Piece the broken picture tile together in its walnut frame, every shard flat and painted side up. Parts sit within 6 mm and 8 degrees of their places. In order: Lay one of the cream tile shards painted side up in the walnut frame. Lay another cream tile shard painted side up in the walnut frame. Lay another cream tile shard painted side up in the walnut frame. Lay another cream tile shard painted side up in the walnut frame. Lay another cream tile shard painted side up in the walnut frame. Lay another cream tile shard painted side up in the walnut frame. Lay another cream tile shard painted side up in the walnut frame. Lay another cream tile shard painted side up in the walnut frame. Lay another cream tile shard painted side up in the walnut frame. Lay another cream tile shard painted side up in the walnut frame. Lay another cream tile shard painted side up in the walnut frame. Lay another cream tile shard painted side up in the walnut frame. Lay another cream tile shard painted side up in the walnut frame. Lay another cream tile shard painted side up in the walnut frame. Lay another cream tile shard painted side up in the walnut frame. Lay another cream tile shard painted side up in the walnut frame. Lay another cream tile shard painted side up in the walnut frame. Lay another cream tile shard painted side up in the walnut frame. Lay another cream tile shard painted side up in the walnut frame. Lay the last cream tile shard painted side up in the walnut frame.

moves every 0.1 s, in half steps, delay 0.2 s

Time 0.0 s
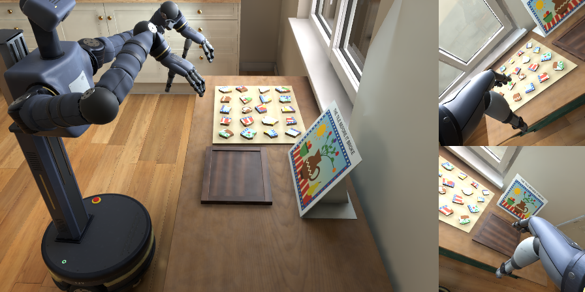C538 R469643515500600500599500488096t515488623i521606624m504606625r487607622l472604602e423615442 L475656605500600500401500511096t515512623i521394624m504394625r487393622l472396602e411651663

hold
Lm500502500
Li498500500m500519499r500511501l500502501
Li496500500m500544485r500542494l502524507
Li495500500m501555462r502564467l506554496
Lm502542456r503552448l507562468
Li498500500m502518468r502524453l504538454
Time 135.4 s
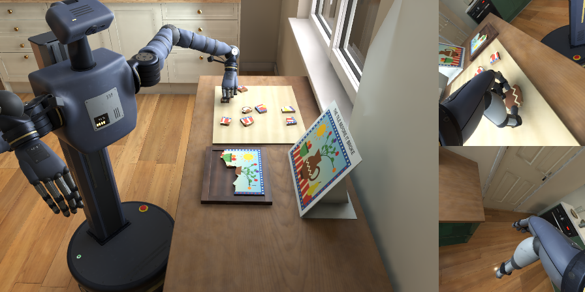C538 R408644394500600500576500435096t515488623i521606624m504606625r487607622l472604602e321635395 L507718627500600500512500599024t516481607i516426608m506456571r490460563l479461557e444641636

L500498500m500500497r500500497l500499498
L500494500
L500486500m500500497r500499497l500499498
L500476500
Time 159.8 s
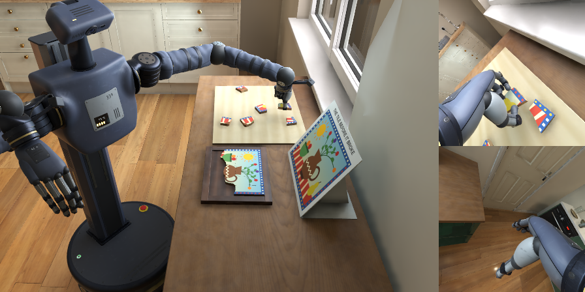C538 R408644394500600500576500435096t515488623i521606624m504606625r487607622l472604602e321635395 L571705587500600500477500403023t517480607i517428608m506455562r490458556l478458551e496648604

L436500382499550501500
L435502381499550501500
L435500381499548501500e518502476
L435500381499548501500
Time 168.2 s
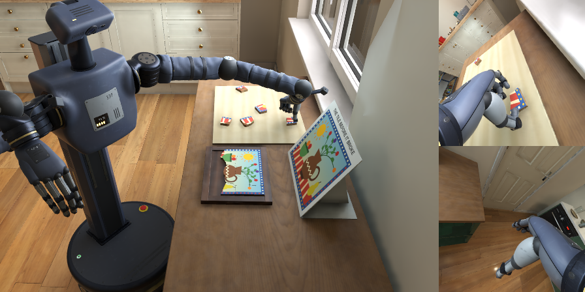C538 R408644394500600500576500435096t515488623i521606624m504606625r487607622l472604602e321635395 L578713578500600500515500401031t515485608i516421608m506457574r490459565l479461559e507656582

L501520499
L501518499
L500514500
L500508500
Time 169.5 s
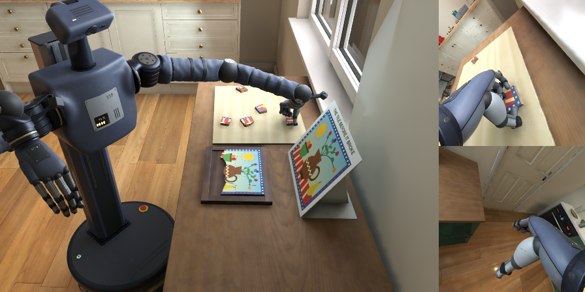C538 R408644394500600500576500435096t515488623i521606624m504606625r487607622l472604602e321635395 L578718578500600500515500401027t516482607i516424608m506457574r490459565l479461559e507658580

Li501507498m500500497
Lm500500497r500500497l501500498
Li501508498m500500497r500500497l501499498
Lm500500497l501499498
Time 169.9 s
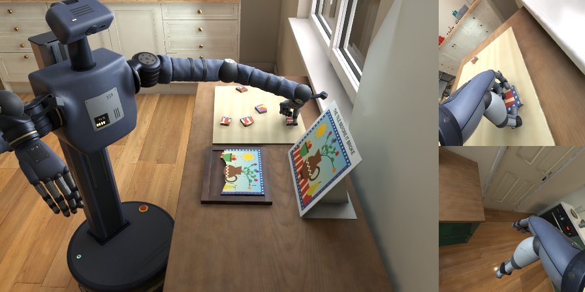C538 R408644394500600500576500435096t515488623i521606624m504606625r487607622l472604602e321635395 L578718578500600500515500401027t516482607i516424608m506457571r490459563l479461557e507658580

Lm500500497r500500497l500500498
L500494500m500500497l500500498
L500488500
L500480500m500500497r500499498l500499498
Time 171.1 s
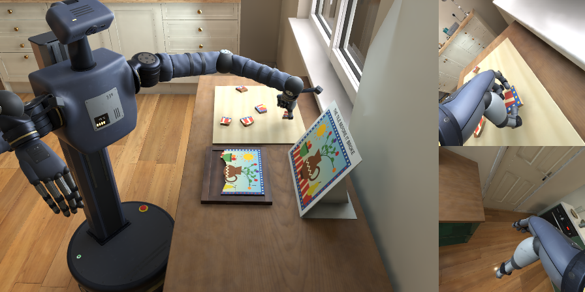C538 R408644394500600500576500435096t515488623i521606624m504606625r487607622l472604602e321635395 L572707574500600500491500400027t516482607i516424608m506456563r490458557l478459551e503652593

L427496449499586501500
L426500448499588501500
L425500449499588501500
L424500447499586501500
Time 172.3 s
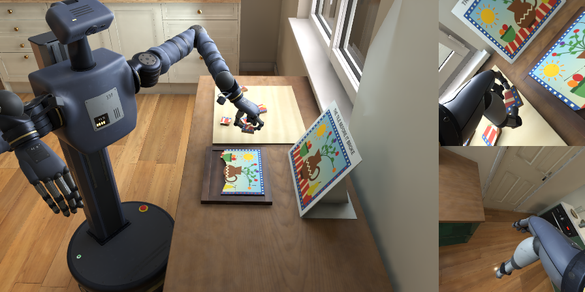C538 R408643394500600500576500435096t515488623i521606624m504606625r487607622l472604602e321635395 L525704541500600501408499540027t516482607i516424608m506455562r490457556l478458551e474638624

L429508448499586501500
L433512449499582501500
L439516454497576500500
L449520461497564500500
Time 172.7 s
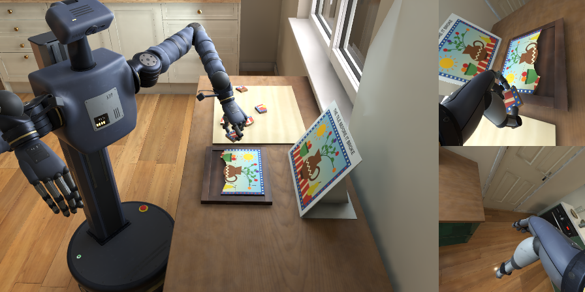C538 R408644394500600500576500435096t515488623i521606624m504606625r487607622l472604602e321635395 L509705530500600501451499587027t516482607i516424608m506455562r490457556l478458551e474636624

L458522469499552501500
L470524476500538503500
L482522484499524501500
L493512493
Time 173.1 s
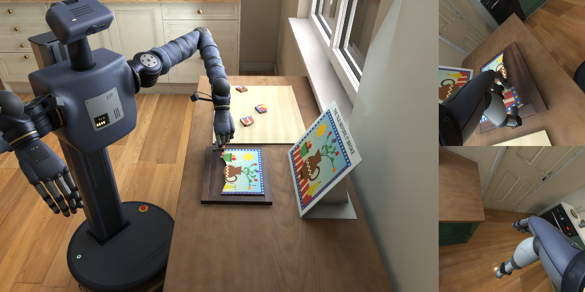C538 R408644394500600500576500435096t515488623i521606624m504606625r487607622l472604602e321635395 L498709522501600501497499600027t516482607i516424608m506455562r490457556l478458551e481640620

L496502499500504500500
hold
L500500500
hold
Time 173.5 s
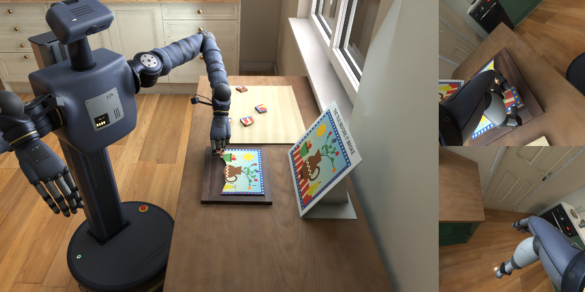C538 R408644394500600500576500435096t515488623i521606624m504606625r487607622l472604602e321635395 L495712520500600500508500600027t516482607i516424608m506455562r490457556l478458551e483642618

L503504500499500504500
L501508499499500507500
L500512500499500507500
L500512500
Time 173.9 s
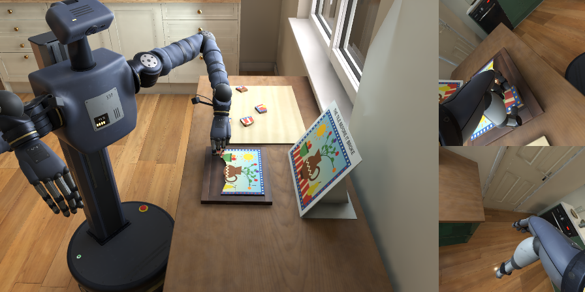C538 R408644394500600500576500435096t515488623i521606624m504606625r487607622l472604602e321635395 L495712519498600500509500600027t516482607i516424608m506455562r490457556l478458551e484642617

L500508500
L501506499
L503506500
L501508499
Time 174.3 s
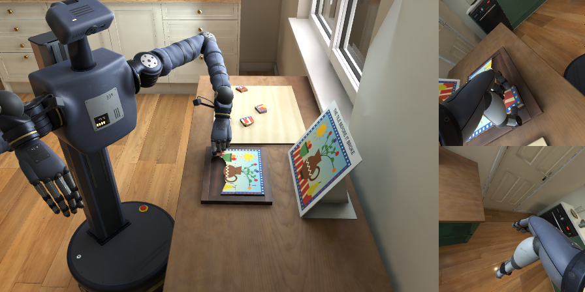C538 R408644394500600500576500435096t515488623i521606624m504606625r487607622l472604602e321635395 L495715519496600500509501600027t516482607i516424608m506455562r490457556l478458551e484643617

L500508500
L500508503
L500506503
hold
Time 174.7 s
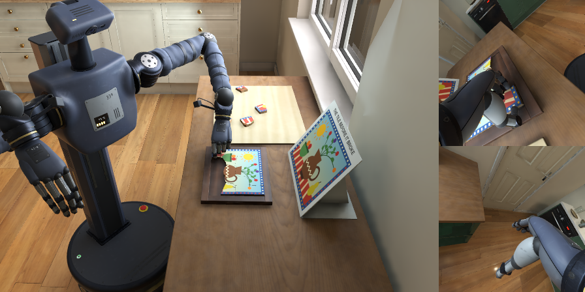C538 R408644394500600500576500435096t515488623i521606624m504606625r487607622l472604602e321635395 L495716519496600500509501600027t516482607i516424608m506455562r490457556l478458551e485643616

hold
L500502500t499495499i501506498
Lt500499500i500502500
Lt500501500i500499500
Lt500502500i500498500
Lt499502500
Lt500501500
Lm500501503r500501502l500501501
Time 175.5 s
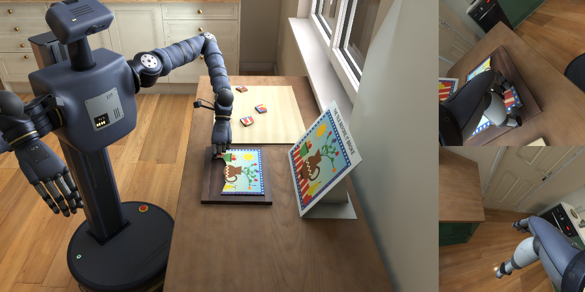C538 R408644394500600500576500435096t515488623i521606624m504606625r487607622l472604602e321635395 L495717519496600500509501600029t516483607i516423608m506455562r490457556l478458551e485643616

Lm500501506r501503503l501503503
Lr500502506l501502505
Lm500500506r500501504
Lm500500506l500500502
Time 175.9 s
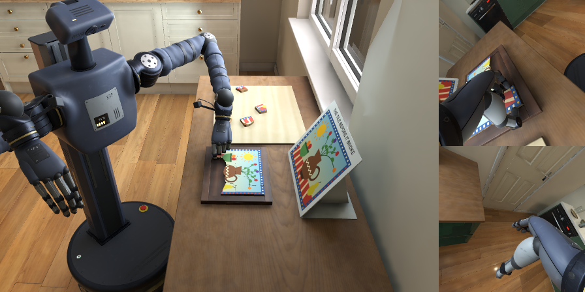C538 R408644394500600500576500435096t515488623i521606624m504606625r487607622l472604602e321635395 L495717519496600500509501600030t516484607i516422608m506456567r490459558l478461553e485643616

L500496500r500500502l500500502
L500480500m500500503r500500502
L502466504500502500500r500500502
L508460515500508500500r500500502l501500502
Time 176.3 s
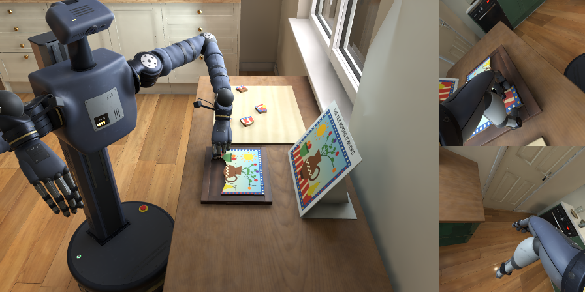C538 R408644394500600500576500435096t515488623i521606624m504606625r487607622l472604602e321635395 L495717519496600500509501600030t516484607i516422608m506456573r490460562l478461557e485643616

L519462530500518500500t499504504i499497504r500500502
L531466552501528499500r500500502
L541470571501540499500t499503503l500500501
L554474590500552500500e485500514
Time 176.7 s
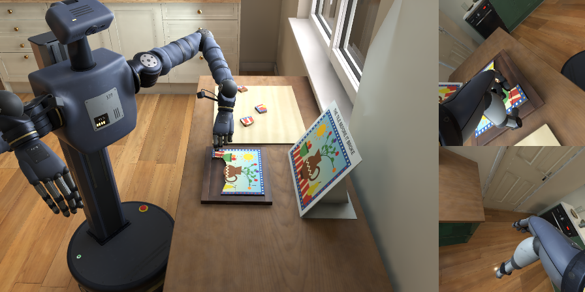C538 R408644394500600500576500435096t515488623i521606624m504606625r487607622l472604602e321635395 L498708524497600500518500598033t516486609i515420610m506456574r490460565l479461559e482641619

L563484607500560500500
L570496618499566499500
L571508622500570500500
L570516618500566500500
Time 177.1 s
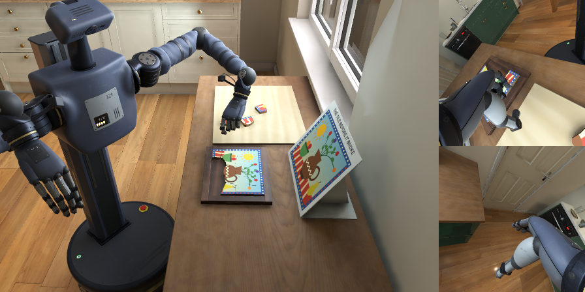C538 R408643394500600500576500435096t515488623i521606624m504606625r487607622l472604602e321635395 L510704545499600501554500584035t515488611i515419612m506456574r490460566l479461559e478639621

L563522607501560499500
L554526590501552499500
L543528572503542500500
L529528552503530500500
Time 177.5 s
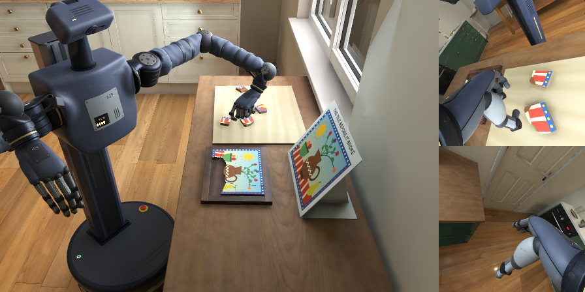C538 R408644394500600500576500435096t515488623i521606624m504606625r487607622l472604602e321635395 L524707569500600499586501550035t515488611i515419612m506456574r490460566l479461559e483642618

L519526533504518498500
L510516516504510498500
hold
hold
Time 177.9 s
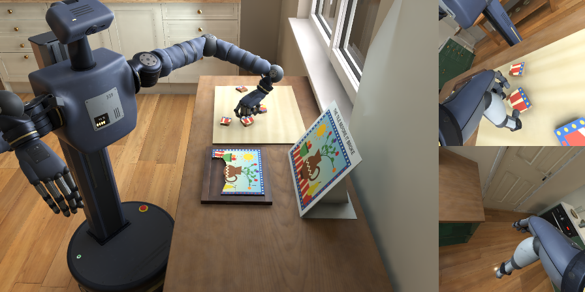C538 R408644394500600500576500435096t515488623i521606624m504606625r487607622l472604602e321635395 L530712578500600499594500533035t515488611i515419612m506456574r490460566l479461559e487644614

L500502500
L501510501
L501520501
L500522500
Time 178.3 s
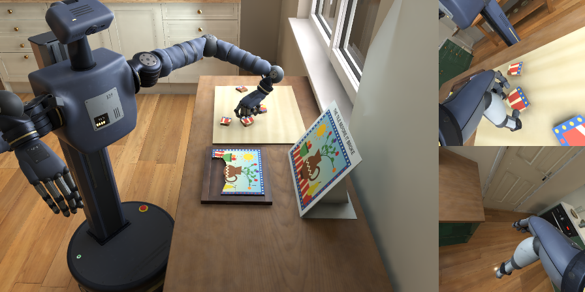C538 R408644394500600500576500435096t515488623i521606624m504606625r487607622l472604602e321635395 L530713579500600500595500532035t515488611i515419612m506456574r490460566l479461559e487645614

L500518500
L500512500
L500506500
hold
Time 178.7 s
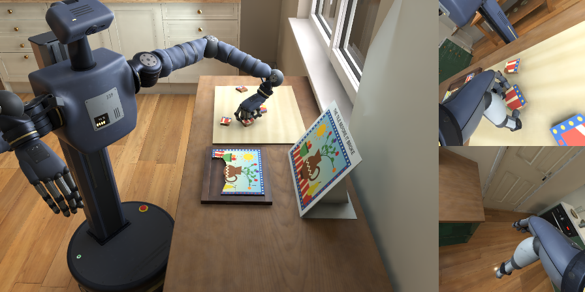C538 R408644394500600500576500435096t515488623i521606624m504606625r487607622l472604602e321635395 L530717579500600500595500532035t515488611i515419612m506456574r490460566l479461559e488645613

Lt501496496i501502497
Lt501495496i500500499
hold
Lt500499500i500501500
Lt500499500i501505499
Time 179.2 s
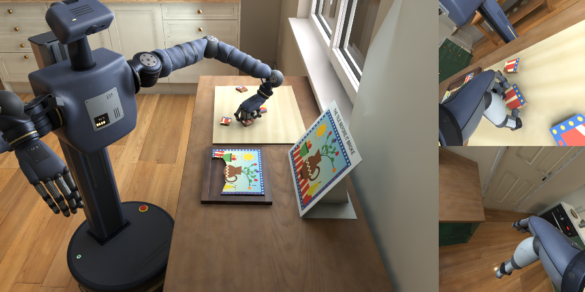C538 R408644394500600500576500435096t515488623i521606624m504606625r487607622l472604602e321635395 L530717579500600500595500532032t516485608i516420610m506456574r490460566l479461559e488646613

Lt500497500i501506498m500500497r500500497l500499498
L500502500l501500497
Lt500495499m500500497r500500497l501500497
Li501506499m500500497r500500497l501499498
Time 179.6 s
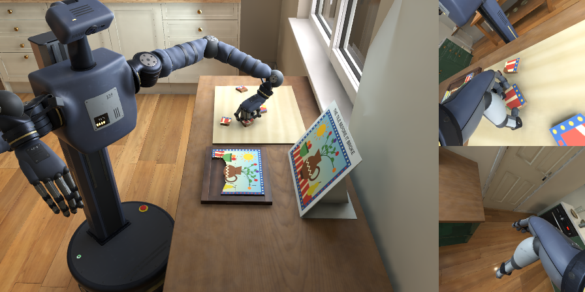C538 R408644394500600500576500435096t515488623i521606624m504606625r487607622l472604602e321635395 L530717579500600500595500532031t516484608i516421610m506456573r490460565l479461559e488646613

Lt500494499m500500497l500500498
Lt500493499i501507499m500500497r500500497l500500498
L500500500m500500497l500500498
L500496500m500500497r500499497l501499498
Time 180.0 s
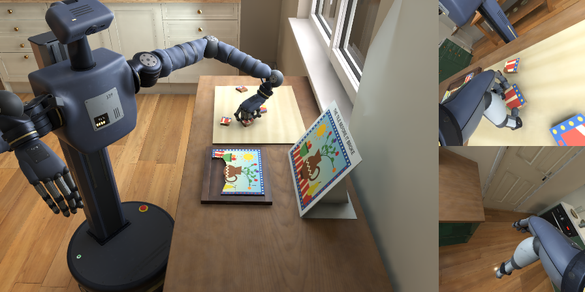C538 R408644394500600500576500435096t515488623i521606624m504606625r487607622l472604602e321635395 L530717579500600500595500532031t516484608i516421610m506456569r490460561l479460556e488646613

L500490500
L500480500m500500497r500499498l500499498
L499472499500498500500
L492466488500494500500
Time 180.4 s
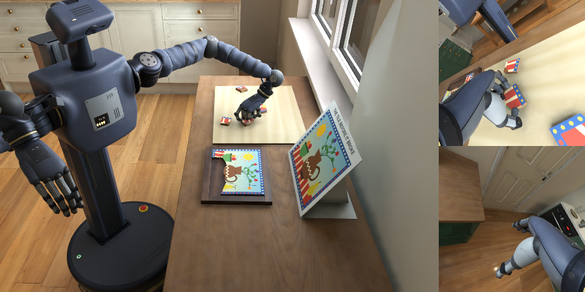C538 R408644394500600500576500435096t515488623i521606624m504606625r487607622l472604602e321635395 L530717579500600500595500532031t516484608i516421610m506456565r490459558l479460553e488646613

L485464471499488499500m500499499r500499499l500499499
L477464450500478500500
L466466430500468500500
L456474408500460500500r499499499
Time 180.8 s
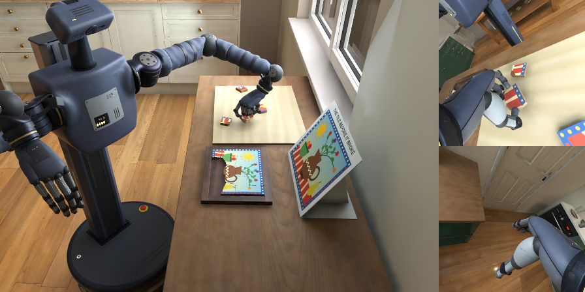C538 R408644394500600500576500435096t515488623i521606624m504606625r487607622l472604602e321635395 L529710576500600500593500536031t516484608i516421610m506456563r490459557l478459552e486644615

L448482393500454500500
L442490382500448500500
L439496376497446500500
L437502372497444500500
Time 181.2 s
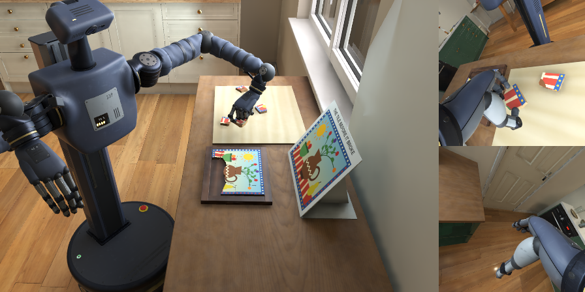C538 R408644394500600500576500435096t515488623i521606624m504606625r487607622l472604602e321635395 L520704557500600501579499561031t516484608i516421610m506455563r490458556l478458551e484642617

L438508373497444500500
L442514379497448500500
L446516388499452499500
L455520406499458499500
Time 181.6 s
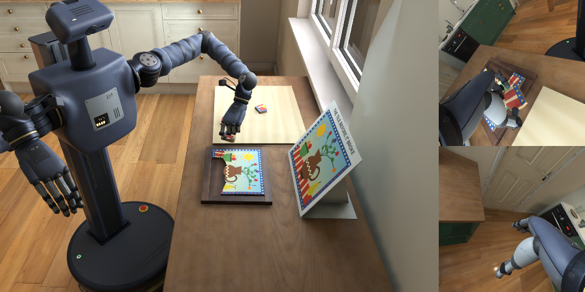C538 R408644394500600500576500435096t515488623i521606624m504606625r487607622l472604602e321635395 L507705530500600501549499587031t516484608i516421610m506455563r490457556l478458551e485642617

L464522423497466500500
L474522445497476500500
L481520464499486499500e520510478
L490512484499492499500
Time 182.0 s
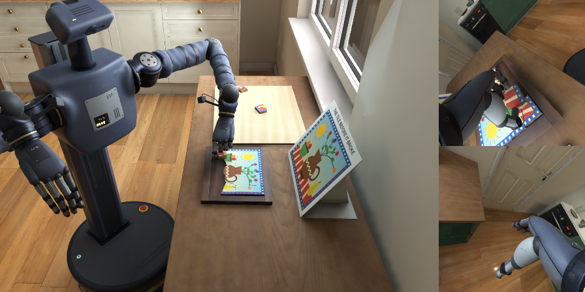C538 R408644394500600500576500435096t515488623i521606624m504606625r487607622l472604602e321635395 L497709510499600501520499598031t516484608i516421610m506455563r490457556l478458551e492648609

hold
L500500500
hold
hold
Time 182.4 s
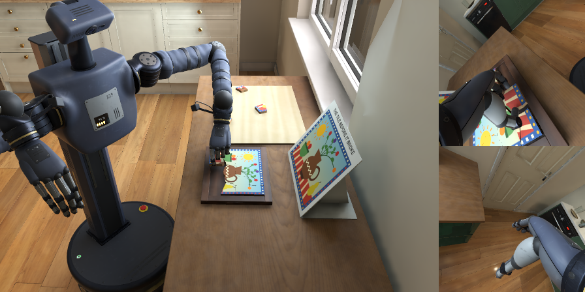C538 R408644394500600500576500435096t515488623i521606624m504606625r487607622l472604602e321635395 L495711505499600500512500599031t516484608i516421610m506455563r490457556l478458551e494649606

L500500500
L500502500500500503500
L501506501501500508500
L503510503501498508500
L501512501
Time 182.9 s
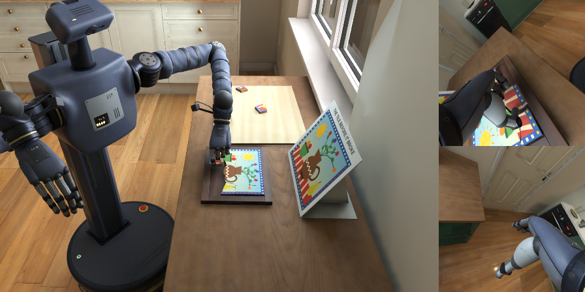C538 R408644394500600500576500435096t515488623i521606624m504606625r487607622l472604602e321635395 L495712505499600500512500599031t516484608i516421610m506455563r490457556l478458551e494650606

L501510501
L504506504
L507504507
L509502505
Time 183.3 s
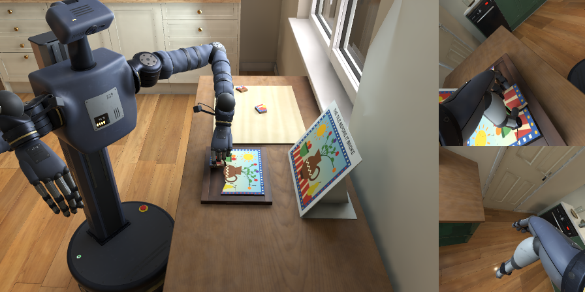C538 R408644394500600500576500435096t515488623i521606624m504606625r487607622l472604602e321635395 L495714505495600501512500599031t516484608i516421610m506455563r490457556l478458551e495650606

L507502504
L506506502
L501508501
L500506500
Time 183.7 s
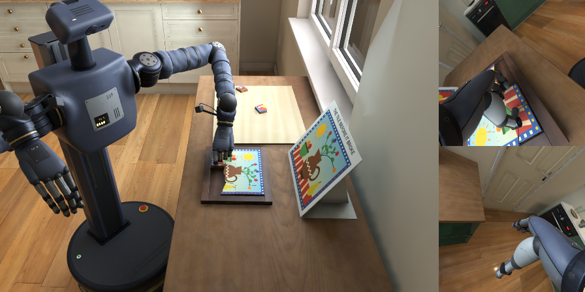C538 R408644394500600500576500435096t515488623i521606624m504606625r487607622l472604602e321635395 L497715506495600501512500599031t516484608i516421610m506455563r490457556l478458551e494650606

L500504500
hold
hold
Lt500496499i500504499
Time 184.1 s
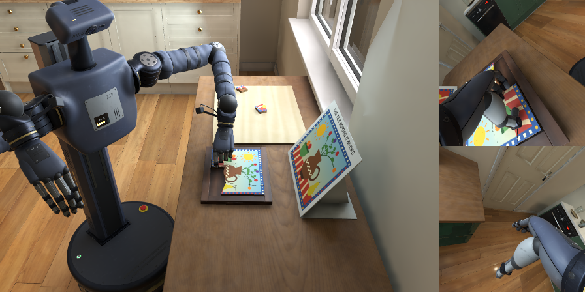C538 R408644394500600500576500435096t515488623i521606624m504606625r487607622l472604602e321635395 L497716506495600500512500599031t516484608i516421610m506455563r490457556l478458551e494650606

L500498500t500499500i500501500
Lt500501501i500499501
hold
L500498500
Lt500501501m500500501r500500501
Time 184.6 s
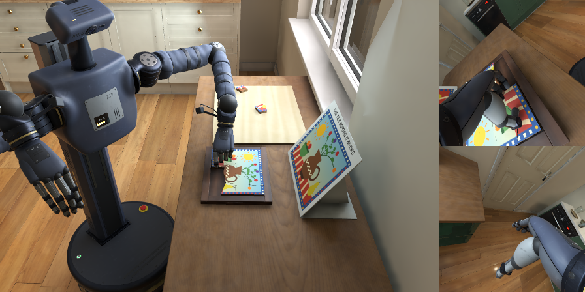C538 R408644394500600500576500435096t515488623i521606624m504606625r487607622l472604602e321635395 L497716506495600501512500599032t516484608i516420611m506455563r490457556l478458551e494650606

L499496501m500501502r500501502l500501501
L499482501m500501505r500500503l501502503
L500466503t499501500m500500506r500501504l500501502
L504462514m500500506l501501505
L506464529501498501500t500498497i500503496m500501507r500502507l501501506
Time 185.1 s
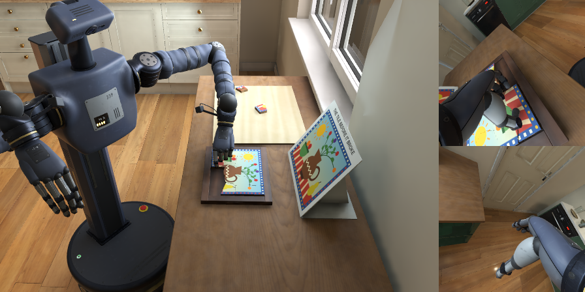C538 R408644394500600500576500435096t515488623i521606624m504606625r487607622l472604602e321635395 L497714507495600500512500599033t516486609i516420611m506456565r490458558l478459552e494650607

L512464550500494500500t500498500i500503499m500501504r500501505
L514468571500490500500t501498498i500502497m500500503r500501504
L518474594500488500500t500498500i500501500r500500501
L522482611500488500500t500500499i500500499r500500501
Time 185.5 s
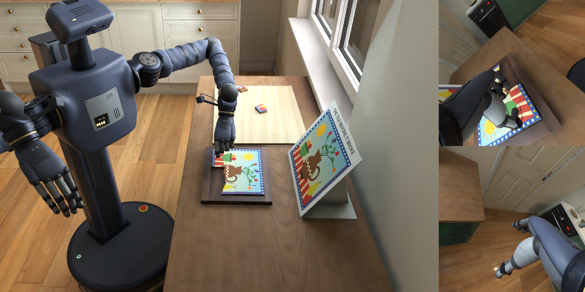C538 R408644394500600500576500435096t515488623i521606624m504606625r487607622l472604602e321635395 L498706513495600501509500600030t516485608i516422609m506457573r490460565l479461559e489645613

L526492622500486500500t500498499i500502499e400458561
L526498627500484500500t500500499i500500499e398468552
L526500630500484500500e402472541
L526500630501484499500t500501500e411480531
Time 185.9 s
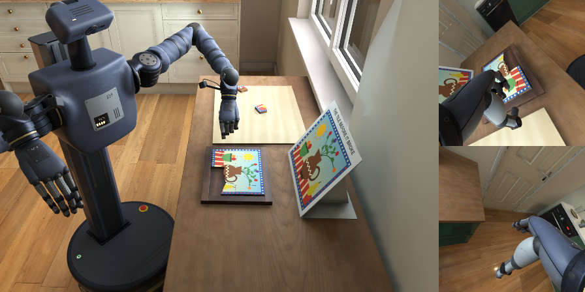C538 R408644394500600500576500435096t515488623i521606624m504606625r487607622l472604602e321635395 L503702536496600500500500600029t516483607i516423608m506456574r490460566l479461559e470635626

L528500629501484499500e425490522
L528500629501484499500e436498515
L528500629503486500500
L528500629501486499500
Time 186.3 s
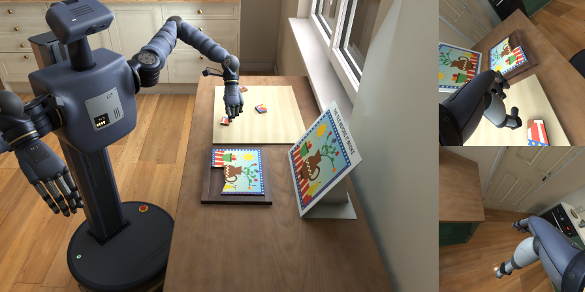C538 R408643394500600500576500435096t515488623i521606624m504606625r487607622l472604602e321635395 L509702564497600499487501599029t516483607i516423607m506456574r490460566l479461559e450631634

L528500629501484499500
L526500630503484500500
L528500629503484500500
L528502629501484499500
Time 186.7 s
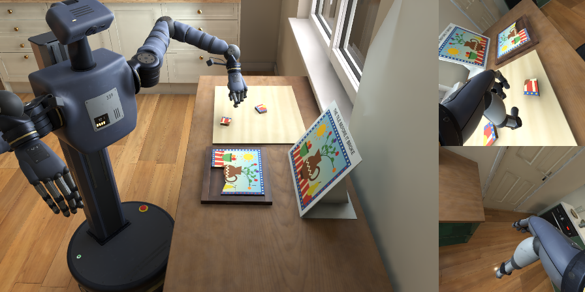C538 R408644394500600500576500435096t515488623i521606624m504606625r487607622l472604602e321635395 L515702592498600499476501597029t516483607i516423607m506456574r490460566l479461559e440632636

L528506629501484499500
L529512627501484499500
L527518620503486500500
L525524610503486500500
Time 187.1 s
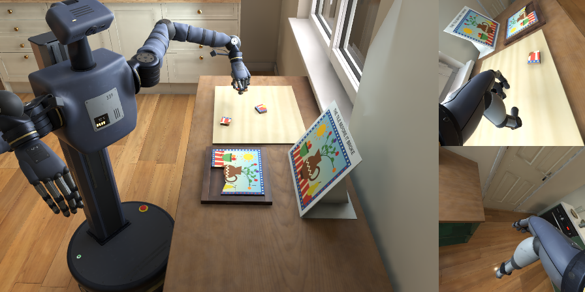C538 R408644394500600500576500435096t515488623i521606624m504606625r487607622l472604602e321635395 L520702620499600499464501593029t516483607i516423607m506456574r490460566l479461559e440636636

L521528594503488500500
L517532574503490500500
L513532552503494500500
L509528535501496499500
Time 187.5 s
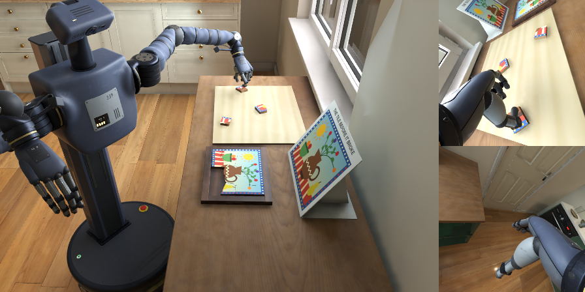C538 R408644394500600500576500435096t515488623i521606624m504606625r487607622l472604602e321635395 L525707644500600499455501589029t516483607i516423607m506456574r490460566l479461559e450642635

L505516515
L502506504
hold
hold
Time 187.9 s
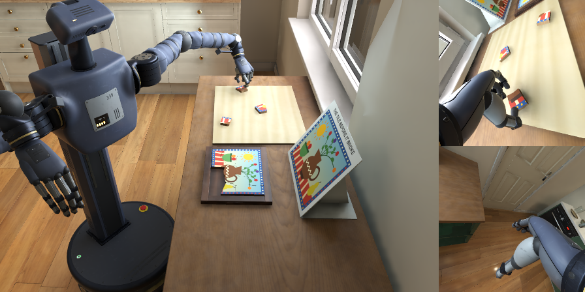C538 R409644394500600500576500435096t515488623i521606624m504606625r487607622l472604602e321635395 L527713652500600499452501588029t516483607i516423607m506456574r490460566l479461559e457647632

L499510501
L499518501501498501500
L500520503
L499518501
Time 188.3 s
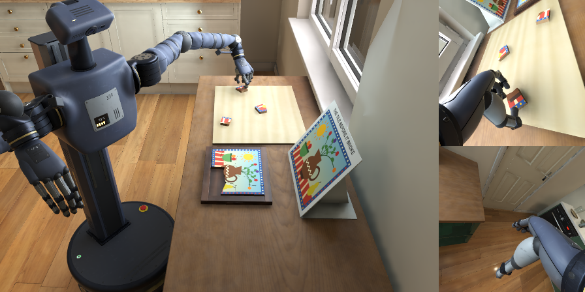C538 R408644394500600500576500435096t515488623i521606624m504606625r487607622l472604602e321635395 L527714653500600500452500587029t516483607i516423607m506456574r490460566l479461559e457647632

L500512500e499518499
L501506499e500518500
L500502500
hold
